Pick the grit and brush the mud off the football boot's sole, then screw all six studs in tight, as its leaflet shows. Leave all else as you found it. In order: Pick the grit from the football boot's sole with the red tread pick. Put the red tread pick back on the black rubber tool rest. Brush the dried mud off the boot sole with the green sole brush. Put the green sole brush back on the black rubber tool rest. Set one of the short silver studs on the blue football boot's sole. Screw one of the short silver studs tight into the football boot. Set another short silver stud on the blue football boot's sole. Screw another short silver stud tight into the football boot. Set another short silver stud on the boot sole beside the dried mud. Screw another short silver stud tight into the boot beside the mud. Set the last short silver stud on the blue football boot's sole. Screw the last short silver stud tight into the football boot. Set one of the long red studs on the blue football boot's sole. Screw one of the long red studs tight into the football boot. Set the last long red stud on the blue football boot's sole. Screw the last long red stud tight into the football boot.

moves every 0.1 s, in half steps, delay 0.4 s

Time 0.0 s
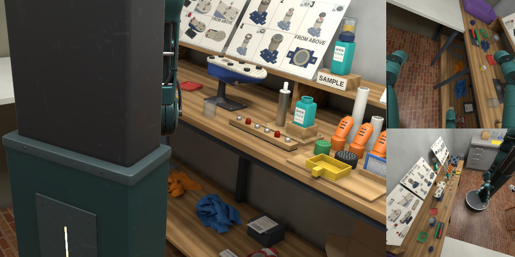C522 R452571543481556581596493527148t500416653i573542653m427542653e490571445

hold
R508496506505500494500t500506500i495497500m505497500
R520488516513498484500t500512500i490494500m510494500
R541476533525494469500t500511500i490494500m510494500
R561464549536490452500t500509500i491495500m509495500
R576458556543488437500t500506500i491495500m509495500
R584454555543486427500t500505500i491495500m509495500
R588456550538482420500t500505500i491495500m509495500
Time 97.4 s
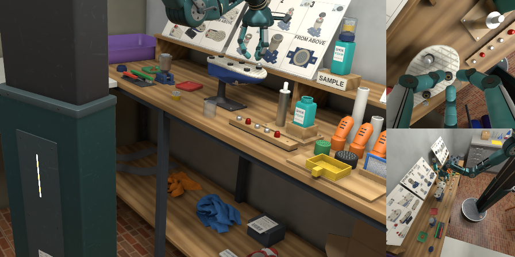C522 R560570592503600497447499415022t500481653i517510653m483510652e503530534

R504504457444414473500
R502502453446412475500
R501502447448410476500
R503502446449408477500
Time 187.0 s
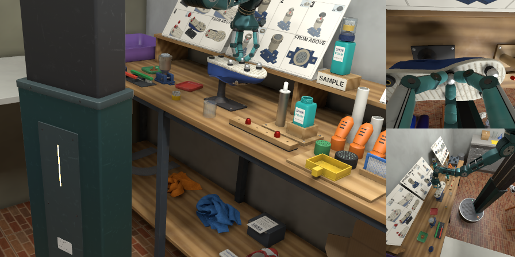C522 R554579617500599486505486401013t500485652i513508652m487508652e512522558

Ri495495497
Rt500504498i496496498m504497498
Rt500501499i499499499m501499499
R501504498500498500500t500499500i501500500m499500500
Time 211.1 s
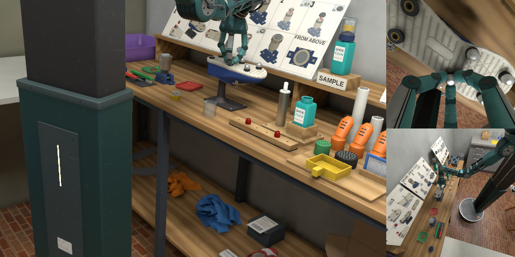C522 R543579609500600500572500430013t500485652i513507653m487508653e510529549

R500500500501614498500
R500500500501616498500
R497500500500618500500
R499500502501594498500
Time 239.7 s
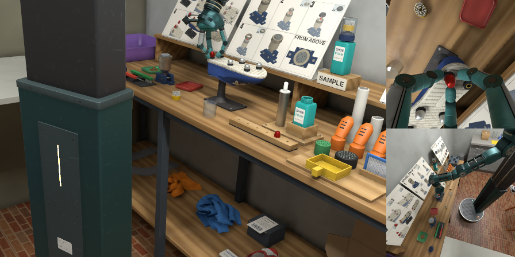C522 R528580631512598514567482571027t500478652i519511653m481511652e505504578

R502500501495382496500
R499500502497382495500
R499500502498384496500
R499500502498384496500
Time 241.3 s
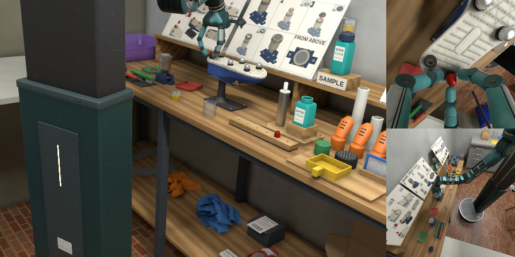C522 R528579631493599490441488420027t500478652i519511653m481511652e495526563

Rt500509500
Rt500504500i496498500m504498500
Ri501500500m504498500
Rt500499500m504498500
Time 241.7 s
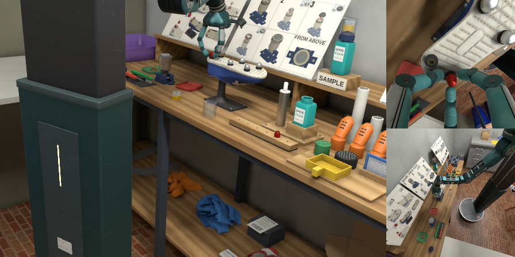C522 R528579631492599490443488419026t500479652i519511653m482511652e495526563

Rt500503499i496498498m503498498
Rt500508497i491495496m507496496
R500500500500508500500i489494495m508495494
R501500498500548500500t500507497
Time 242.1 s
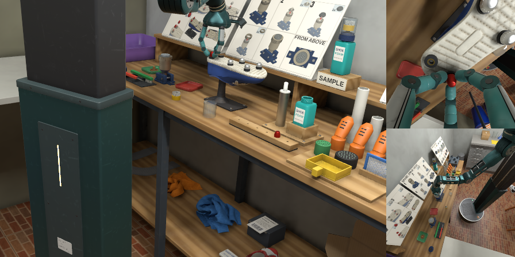C522 R528579631492599490443488419016t500484652i516509652m487508653e495526563

R500500497499590502500m508495496
R500500497499612502500t500507497m509495496
R500500497497616500500t500509496i489494495m510494495
R498500499497618500500t500510495i488493494m511494494
R497500497499618502500i487493493m512493493
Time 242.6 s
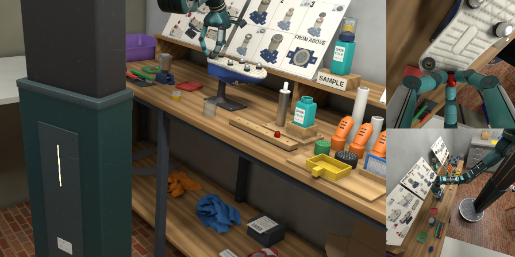C522 R528579631489599493420487441013t500486652i514508652m487507651e494525564

R497500497500618503500
R496500499500618503500m511493493
R496500499500618503500
R494500501502616504500
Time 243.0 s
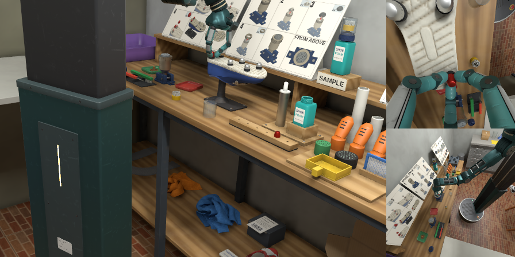C522 R528579631486599502401486510013t500486652i514508652m488507652e495521569

R494500501505616504500
R494500501505618504500
R495500503503618503500
R495500503503618503500
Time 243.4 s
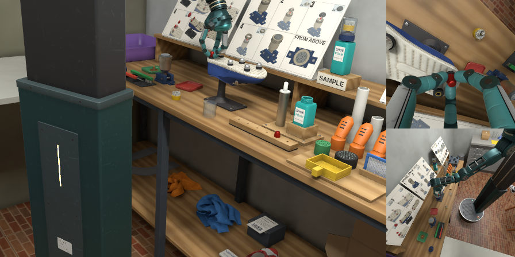C522 R528579630493599514451484586013t500486652i514508652m488507651e499508577

R495500506503618503500
R497500507502618504500
R497500507501618506500
R499500507501618506500
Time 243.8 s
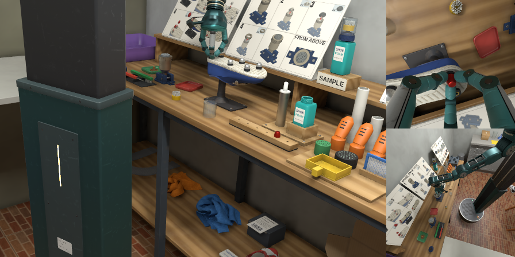C522 R528579630505598517522482596013t500486652i514508652m488507651e502504579

R501500508501618506500
R502500507502618504500
R502500507505618504500
R503500505505618504500i487493493m511493494
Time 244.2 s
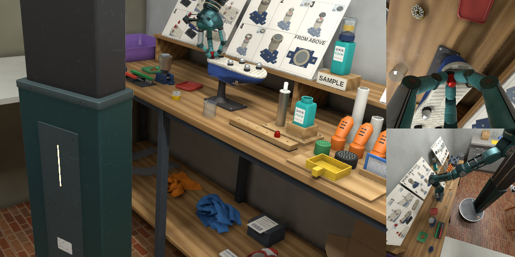C522 R528579630516598508586483547013t500486652i514508652m487507652e505504577

R503500505503618503500
R505500504502618501500
R503500503503618500500
R503500503503616500500
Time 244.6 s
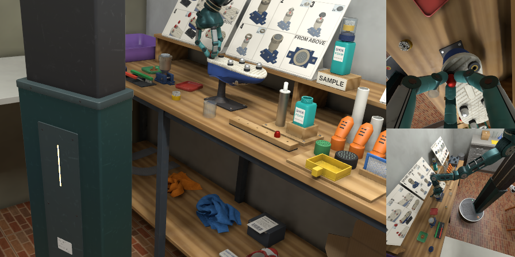C522 R527579630514599495593485466013t500486652i514508652m487507652e505513571

R503500500501616498500
R503500500501610498500i487494493m511493494
R502500501501570498500i487494493m510493494
R500500500501528498500i486494493m510493494
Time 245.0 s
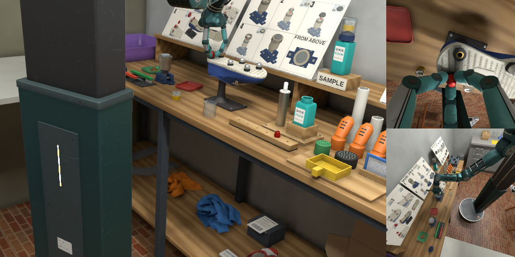C522 R528579631504599488536487407013t500486652i514508652m487507652e501522564

Ri486494493m510493494
R500500500500500500500t499508496i488495494m508494495
Rt500505498i493497497m505496498
R500498500500498500500t500502499i497499499m502499499
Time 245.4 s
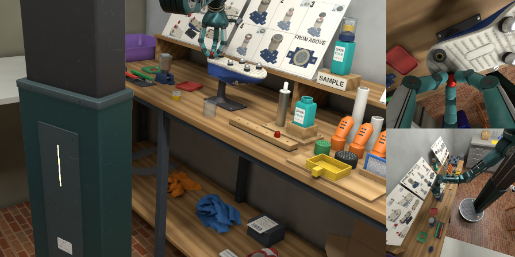C522 R528579631497599488475488404013t500486652i514508652m487507652e497526562

Rt500499500i501500500m499500500
R500500500499496502500t500499500
R500500500502490501500t500498500i501501500m499501500
R500502497510454500500t500498500i502501500m498501500
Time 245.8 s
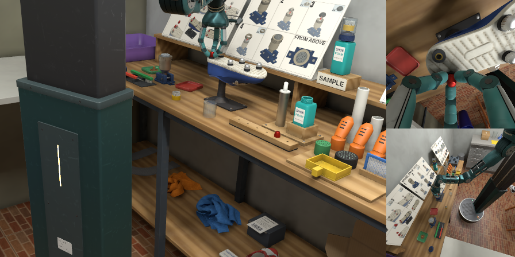C522 R528579631497599488474488404014t500486652i514508652m487508652e496527562

R499502494518414499500t500495500i504502500m496502500
R498502496513390500500t500495500m496502500
R500500500501384498500i502501500
R500500503494382498500t500498500
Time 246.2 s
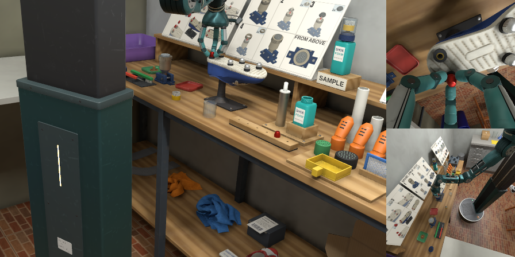C522 R528579631497599489481489403018t500484652i516509652m485509652e497526562

R500500503494384495500
R500500503497384495500
R497498500497382495500
R497498497498382493500
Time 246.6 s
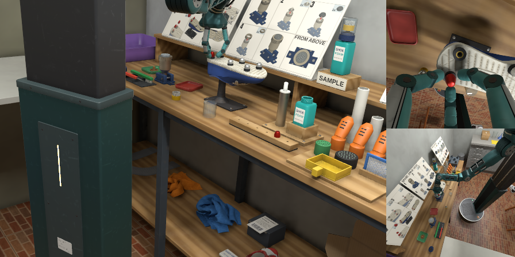C522 R528580630505600495564493423027t500478652i519511652m481511652e503523563

R497498497499390492500
R498498499499430494500
hold
R500500500500496500500
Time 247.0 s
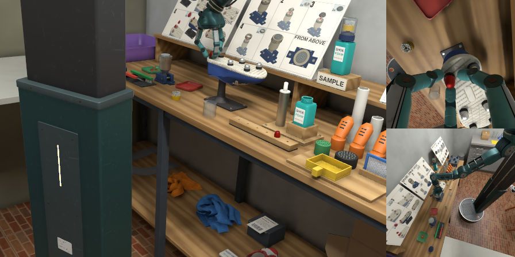C522 R528580631511599499598489486027t500478652i519511652m481511652e506512571

hold
hold
hold
hold
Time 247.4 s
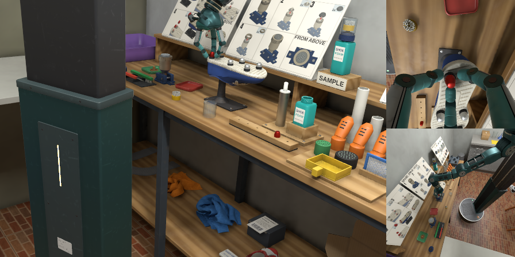C522 R528580631514599504595485527027t500478652i519511652m481511652e506505576

hold
R502502501
hold
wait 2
Rt500504500i496498500m504498500
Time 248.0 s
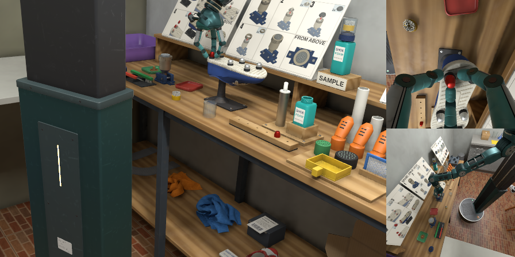C522 R528580631514599504595485527027t500478652i519511652m481511652e506505576

hold
Rt500504500i496498500m504498500
Rt500504500i496497500m504498500
Rt500504500i496498500m504498500
Rt500499500i496497500m500500499
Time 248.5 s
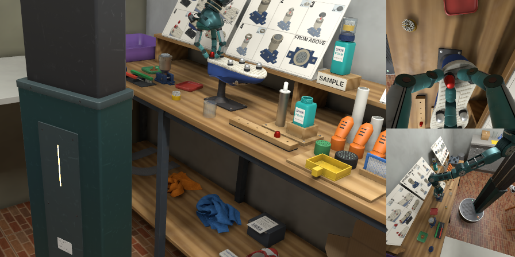C522 R528580631514599504595485527025t500479652i518511652m482510652e507504577

Ri495497500
Rt500509496i491495494m511494494
Rt500517493i483490488m520489489
Rt500516492i482490487m520488488
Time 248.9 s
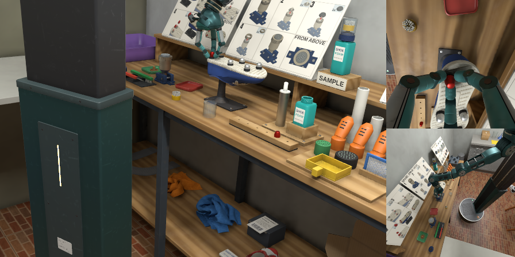C522 R528580631514599504595485527016t500483653i513508653m485508653e507504577

R500500500499526502500
R502500501499570504500
R502498501501604506500t500515493i481489487m521488487
R502498501504616508500
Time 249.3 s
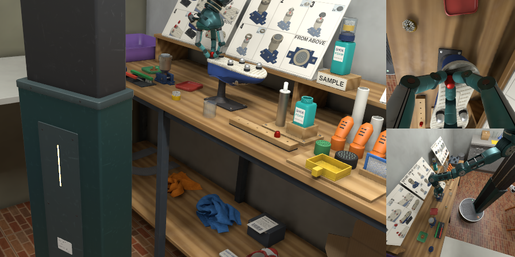C522 R528580631514599504595486527013t500484652i511506652m486508652e507504577

R502500501505618509500t500517491i479488485m523487485
R500500500505618507500t500519490i476487483m526486483
R500498500506616505500t500520489i475486482m527485482
R500498500507618503500i476486482m527486482
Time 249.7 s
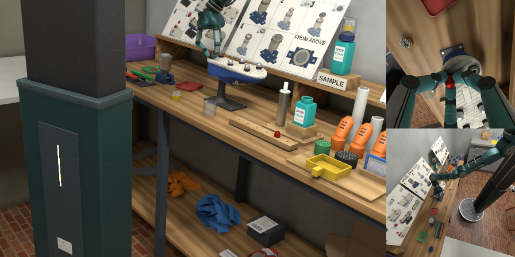C522 R528580631511599497596489475012t500485652i511506652m487508652e506510573

R497498500509618502500m527486482
R496500502508618499500
R495500503508592499500i478488484m527485481
R495500506504548498500
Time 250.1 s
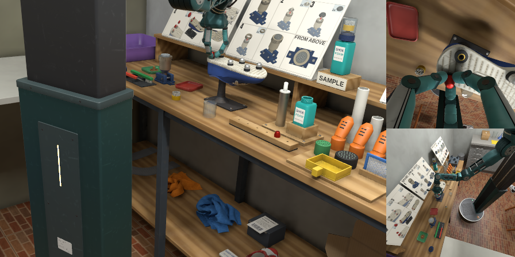C522 R528580631502600495546495411011t500485652i510506651m487508652e502524562

Rt500521488i479489485m528485481
hold
R495500509500502500500i480489486m528485481
hold
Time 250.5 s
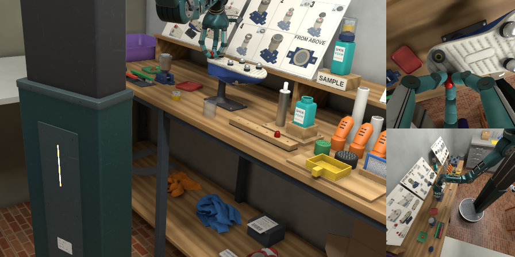C522 R529580630500600501475500403011t500484652i509505651m487508652e494532555

hold
Rt500511495i489494494m515492492
Rt500501500i499500500m501500500
R495500509500498500500t500499500i501500500m499500500
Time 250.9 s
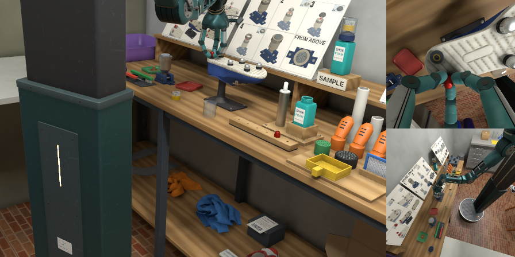C522 R529580630500600500474500403011t500484652i509505651m487508652e494532555

R495500506t500498499i500500499m499500499
R497494503498500499500t500497500i499500499m499500499
R497486500t500498500
R497470500i497499498
R498462499
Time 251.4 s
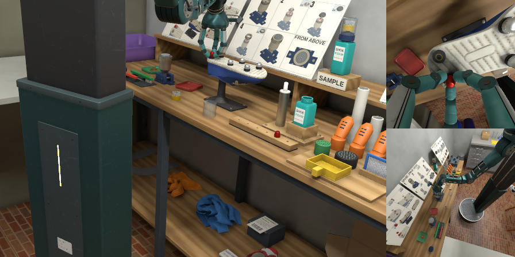C522 R528579631500600501475501403016t500484652i513507652m485509653e494532555

R500466500i498499498
R501476498i503502500
R501488498t500499500i504502501m499500500
Ri504503502
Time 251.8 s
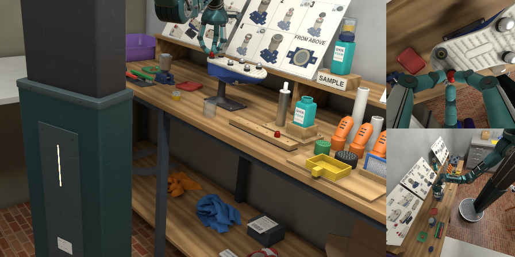C522 R528575631500600501474501403017t500482652i512507651m484509652e494532556

R500500500
Ri502501501
B501500500
B509500500
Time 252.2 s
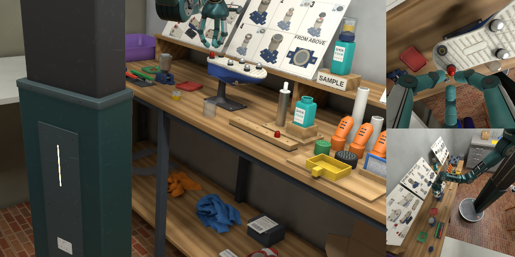C522 R528571631500600500474500403019t500481652i514508651m484509652e495531557

B521500500
B528500500
B523500500
hold
hold
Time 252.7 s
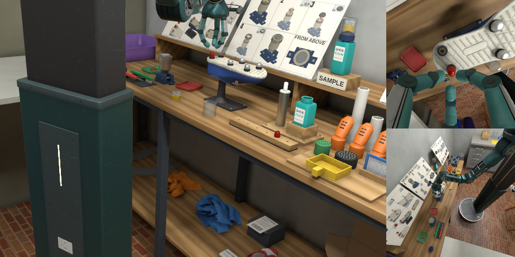C522 R529570632501600501474501403022t500481652i516509652m483510652e497531560

R491488485
hold
hold
hold
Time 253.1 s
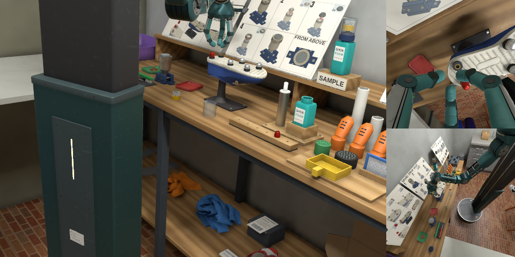C522 R534572641500600499474499403022t500481652i516509652m483510652e500531565

hold
hold
hold
hold
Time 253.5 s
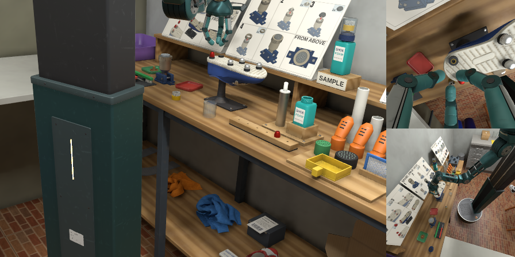C522 R532570638501600501474501403022t500481652i516509652m483510652e500531565

R501490493498488490500
R504486488493470477500
R512486469483448461500
R517490444473430448500
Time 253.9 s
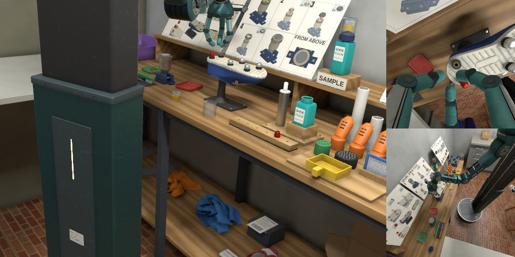C522 R533571639500600500474500403022t500481652i516509652m483510652e500531565

R522494425464420443500
R525498418460418445500
R530502414456416447500
R532504413453414450500
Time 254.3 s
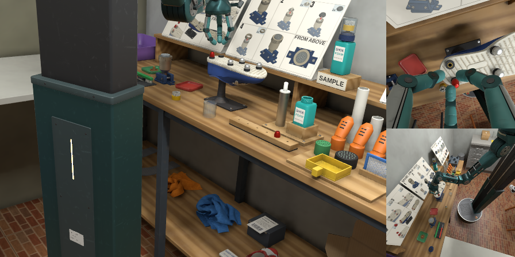C522 R534568636516599496494497400022t500481652i516510652m483510652e497533564

R535504408452412454500
R538504405453414457500
R540504396450414460500
R541502394449418464500
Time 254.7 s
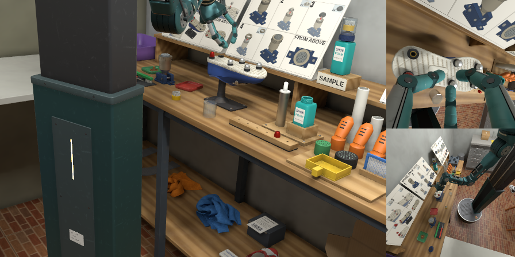C522 R541567617562578495547458423022t500481652i517510652m483510652e489542549

R543500396450424470500
R544502397452428474500
R544502397453432478500
R544500397453436478500
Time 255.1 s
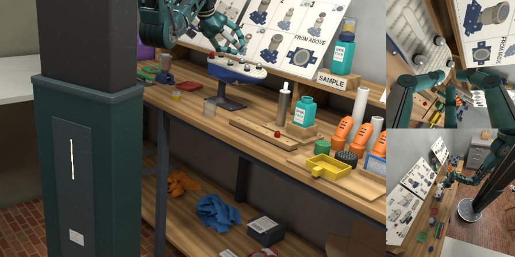C522 R549567599579560514561426472022t500481652i517510652m483510652e485547534

R544498397452440480500
R544498397449440480500
R546500398447438480500
R547502399443436482500
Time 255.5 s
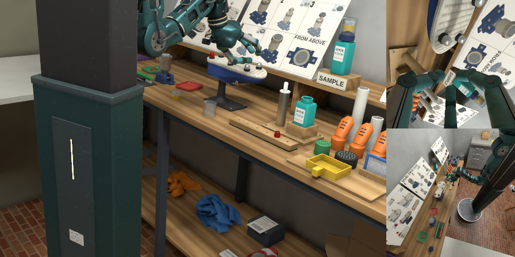C522 R558567575574554539542417536022t500481652i517510652m483510652e477549519

R548512402434432486500
R546528414429428492500
R538548440429422502500
R529564467430418511500
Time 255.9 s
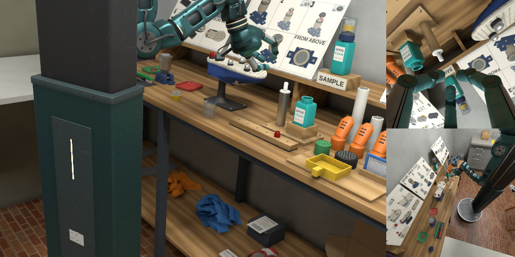C522 R565567557563560549511430571022t500481652i517510652m483510652e476549518

R522572492432414515500
R516572505435414517500
R512570510437414521500
R510568510443418521500
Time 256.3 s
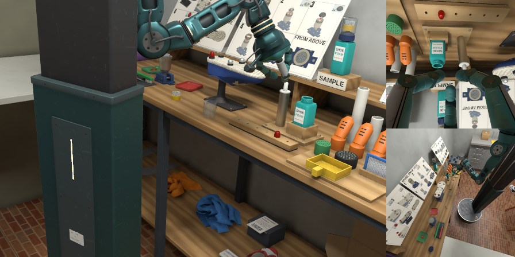C522 R573574539540580544464469588022t500481652i517510652m483510652e484548519

R505574507463444514500
R502578501483476505500
R498564499
R500544500
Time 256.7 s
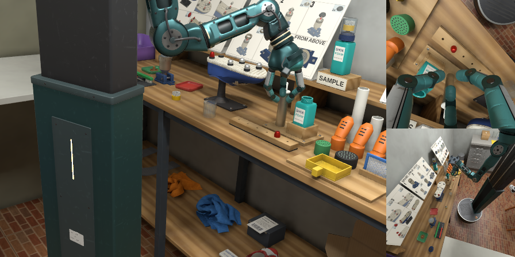C522 R575589538507598516419497558022t500481652i517510652m483510652e494547523

R500522500
hold
hold
hold
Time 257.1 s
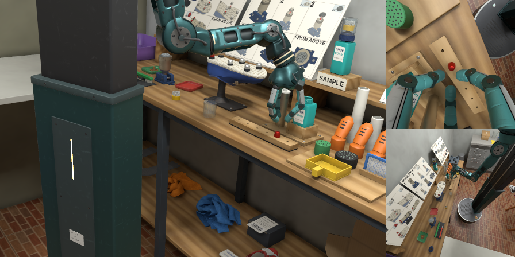C522 R576604538499600499407499536022t500481652i517510652m483510652e497546525

R498508499
R497516497
R496526499
R497532500
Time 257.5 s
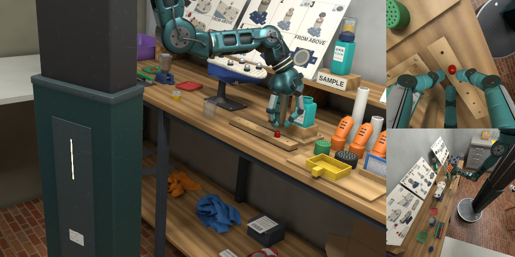C522 R576607538499600499407500536022t500481652i517510652m483510652e497546525

R498530499
R500522500
R500512500
R500508500
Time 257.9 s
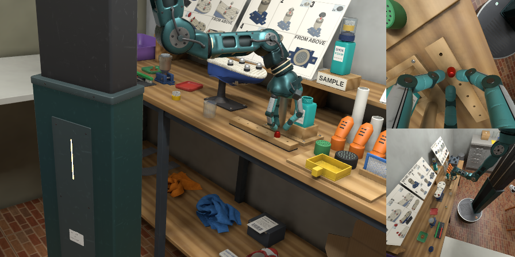C522 R575610538499600499407500536022t500481652i517510652m483510652e497546525

hold
hold
Rt500502500i498499500m502499500
Rt500504500i496498500m503498500
